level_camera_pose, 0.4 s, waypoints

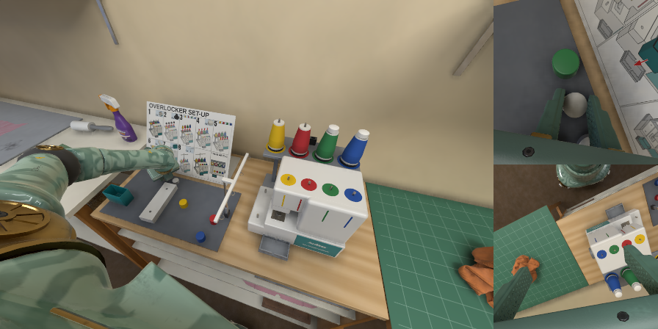R 244 1 86, 0 100 0, -87 0 49, 110. L -363 618 551, -34 86 37, 75 1 66, 27. Base. Head 30 45. Camera 645, 0 70 71, 100 0 0
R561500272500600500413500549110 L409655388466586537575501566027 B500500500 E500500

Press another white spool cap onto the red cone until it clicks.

R561500272500600500413500550110 L410652388466586537575501566000
